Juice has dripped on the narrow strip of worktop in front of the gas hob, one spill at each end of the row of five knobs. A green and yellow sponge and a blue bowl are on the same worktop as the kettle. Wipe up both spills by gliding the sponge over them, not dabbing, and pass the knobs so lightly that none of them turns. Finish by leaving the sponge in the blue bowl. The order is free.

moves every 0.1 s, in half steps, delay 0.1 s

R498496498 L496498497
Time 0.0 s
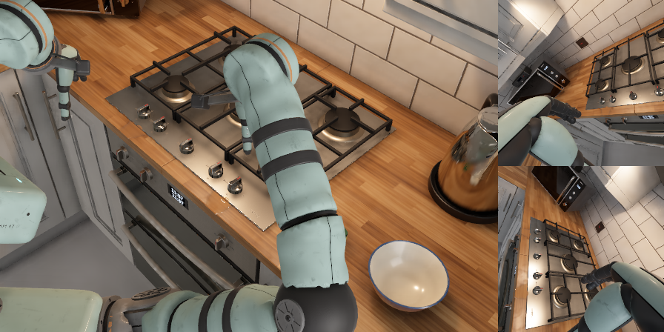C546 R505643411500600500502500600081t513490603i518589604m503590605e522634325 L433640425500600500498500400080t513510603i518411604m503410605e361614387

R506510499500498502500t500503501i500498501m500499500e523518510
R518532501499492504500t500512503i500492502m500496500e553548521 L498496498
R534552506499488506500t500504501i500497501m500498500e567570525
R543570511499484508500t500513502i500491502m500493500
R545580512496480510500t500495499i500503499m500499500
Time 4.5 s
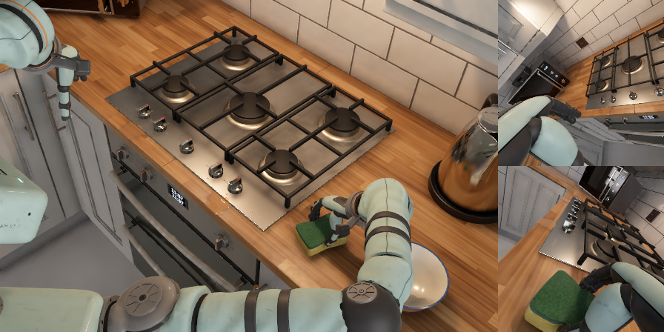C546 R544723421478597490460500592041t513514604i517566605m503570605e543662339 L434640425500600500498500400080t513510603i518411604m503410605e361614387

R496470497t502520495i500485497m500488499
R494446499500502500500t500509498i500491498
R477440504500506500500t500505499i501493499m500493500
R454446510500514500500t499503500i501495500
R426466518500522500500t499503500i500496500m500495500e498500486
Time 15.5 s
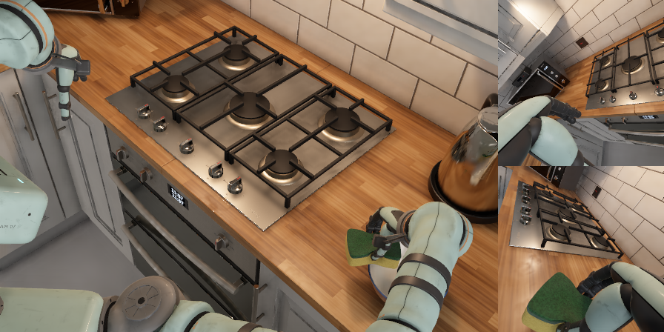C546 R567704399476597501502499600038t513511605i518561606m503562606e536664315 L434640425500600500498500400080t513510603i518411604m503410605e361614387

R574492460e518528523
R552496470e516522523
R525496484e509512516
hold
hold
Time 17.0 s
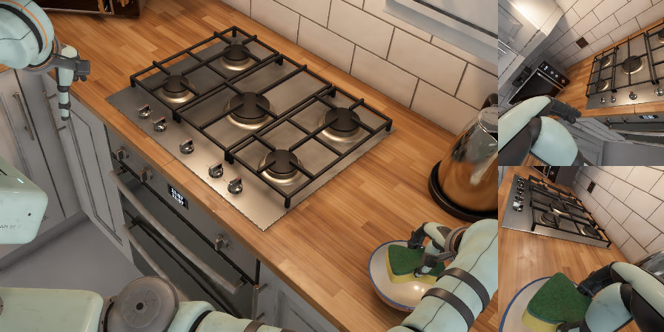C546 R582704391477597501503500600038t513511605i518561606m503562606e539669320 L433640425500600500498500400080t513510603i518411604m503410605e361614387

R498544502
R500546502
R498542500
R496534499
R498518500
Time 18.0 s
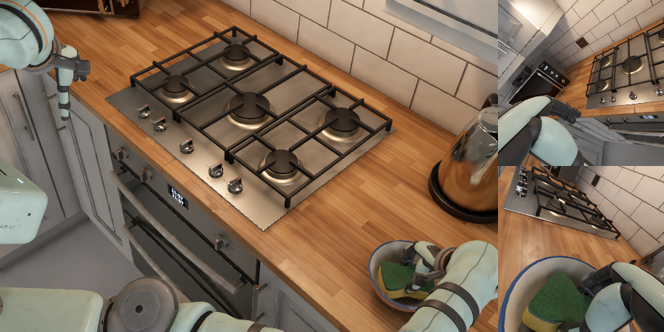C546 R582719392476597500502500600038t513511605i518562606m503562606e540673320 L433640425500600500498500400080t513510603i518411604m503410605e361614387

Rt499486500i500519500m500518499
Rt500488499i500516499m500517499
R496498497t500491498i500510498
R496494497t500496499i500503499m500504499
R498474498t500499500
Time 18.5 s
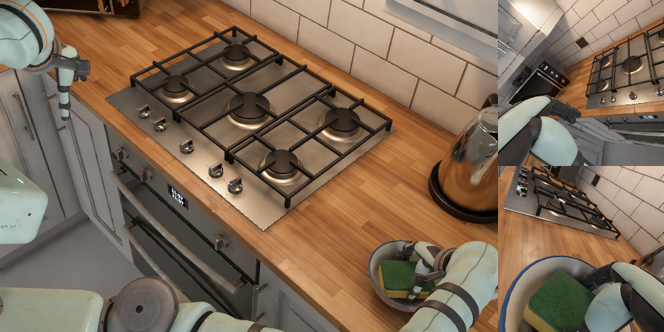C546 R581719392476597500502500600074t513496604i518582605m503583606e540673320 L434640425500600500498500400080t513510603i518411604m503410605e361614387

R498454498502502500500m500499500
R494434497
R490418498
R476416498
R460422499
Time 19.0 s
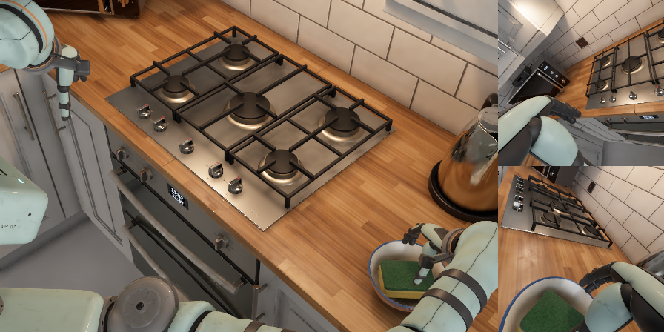C546 R580703392476597501503500600074t513496605i518582605m503582605e539669319 L433640425500600500498500400080t513510603i518411604m503410605e361614387

R445430499e489490480
R440440498e488494478
R450454498e491494484
R464468498e495500491
R480482499e500504498
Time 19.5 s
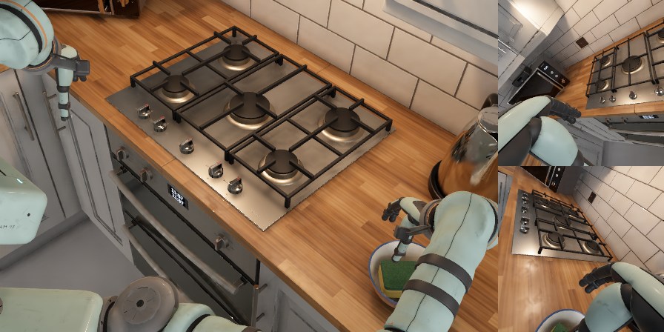C546 R567687392476597501503500600074t513496605i518582605m503582605e536666314 L433640424500600500498500400080t513510603i518411604m503410605e361614387

hold
hold
hold
hold
hold
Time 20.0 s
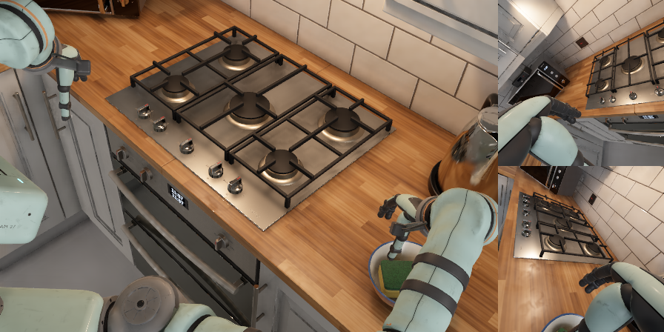C546 R566686392476597501503500600074t513496605i518582605m503582605e536666313 L434640425500600500498500400080t513510603i518411604m503410605e361614387

R496496497
hold
hold
hold
hold
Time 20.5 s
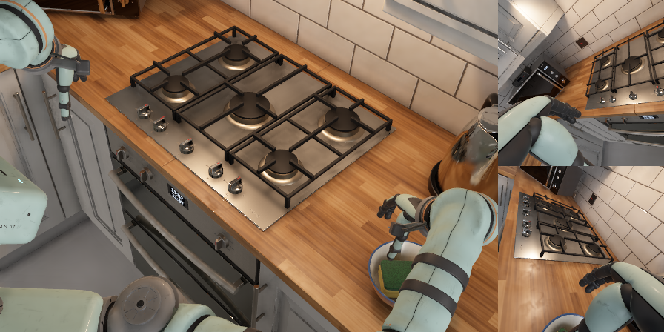C546 R565686392475597501503500600074t513496605i518582605m503582605e536666313 L433640425500600500498500400080t513510603i518411604m503410605e361614387

R496494497
hold
hold
hold
hold
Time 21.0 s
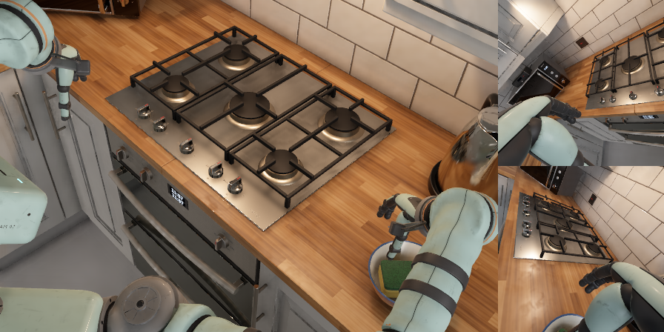C546 R565686392475597501503500600074t513496605i518582605m503582605e536666313 L433640425500600500498500400080t513510603i518411604m503410605e361614387

hold
hold
hold
hold
hold
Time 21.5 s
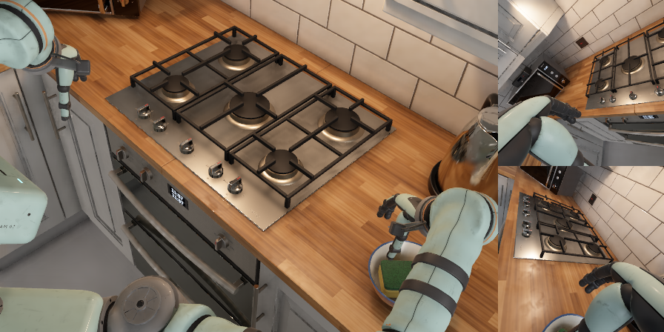C546 R565686392475597501503500600074t513496605i518582605m503582605e536666313 L433640425500600500498500400080t513510603i518411604m503410605e361614387

hold
hold
hold
hold
hold
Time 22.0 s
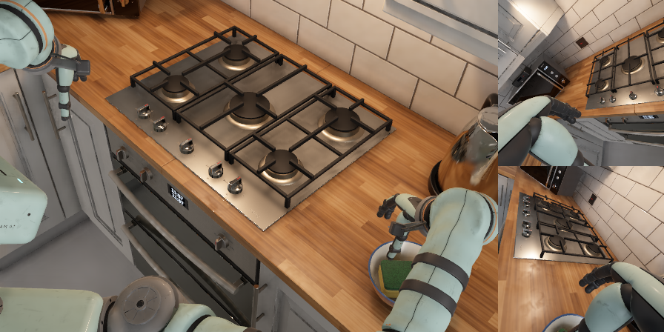C546 R565686392475597501503500600074t513496605i518582605m503582605e536666313 L433640425500600500498500400080t513510603i518411604m503410605e361614387

done
